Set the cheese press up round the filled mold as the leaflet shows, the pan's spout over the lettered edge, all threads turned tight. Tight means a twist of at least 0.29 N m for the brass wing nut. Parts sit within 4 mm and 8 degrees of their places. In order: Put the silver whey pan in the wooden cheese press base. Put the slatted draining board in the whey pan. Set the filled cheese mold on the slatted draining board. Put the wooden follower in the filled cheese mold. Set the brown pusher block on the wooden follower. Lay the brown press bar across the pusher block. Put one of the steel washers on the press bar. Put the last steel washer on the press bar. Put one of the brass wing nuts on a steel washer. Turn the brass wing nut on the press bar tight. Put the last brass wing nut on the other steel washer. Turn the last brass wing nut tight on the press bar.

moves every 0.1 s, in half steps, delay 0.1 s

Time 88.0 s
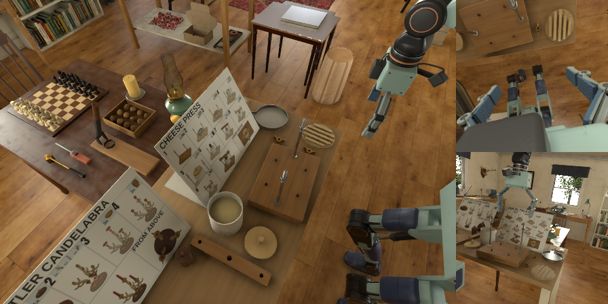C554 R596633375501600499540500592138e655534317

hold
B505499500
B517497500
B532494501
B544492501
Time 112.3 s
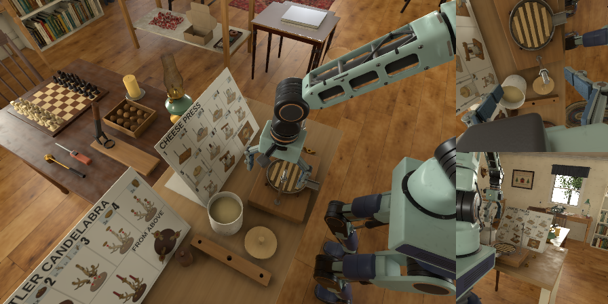C554 R525657341500600501592500460135e599540330

R418532454498500501503
R418544466
R420554476
R425558485
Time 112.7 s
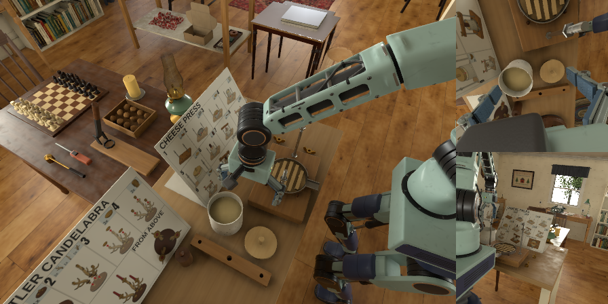C554 R507666333501600500591499460138e582550327

R431558491
R444550497499498503500
R459538502
R479522504
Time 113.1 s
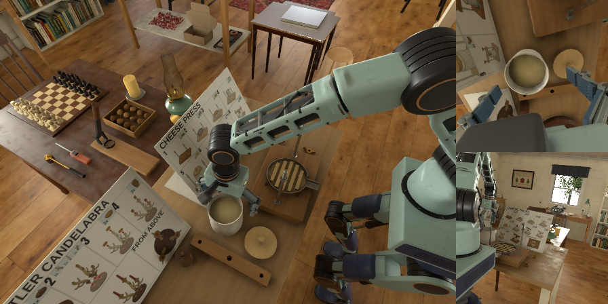C554 R494677332501600500592499460138e569561326

hold
hold
R498498501
hold
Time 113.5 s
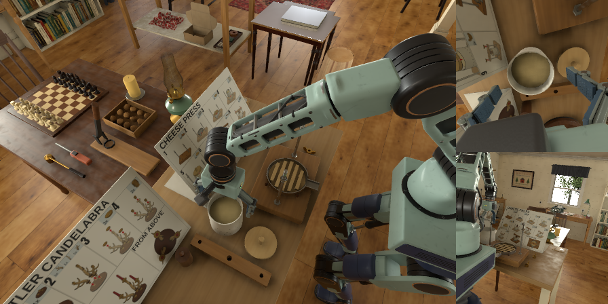C554 R494678332500600500592500461138e569561326

R501502502
R500514504
R499526505
R498532504
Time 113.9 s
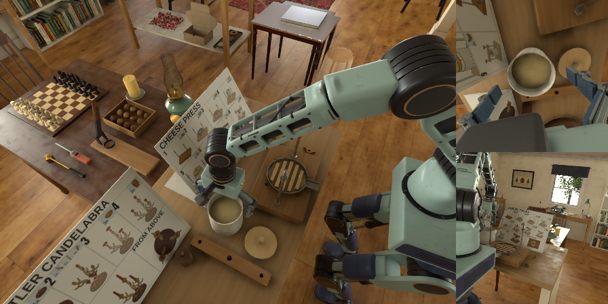C554 R494681333500600500592500461138e567563326

R498534501
R500532500
R500528500
R500518500
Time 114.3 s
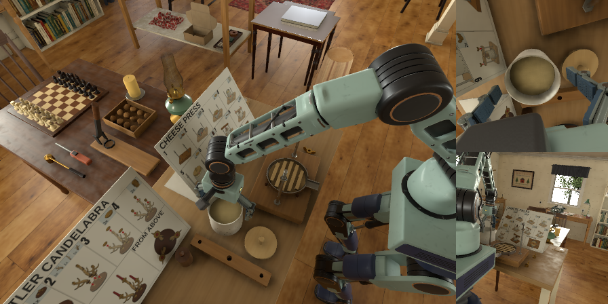C554 R494688333500600500592500461138e565566327

hold
hold
R500498500500500500463
hold
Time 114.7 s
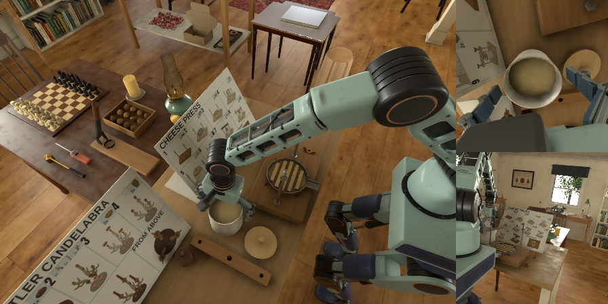C554 R494688333500600500592500461137e564566327

hold
hold
hold
hold
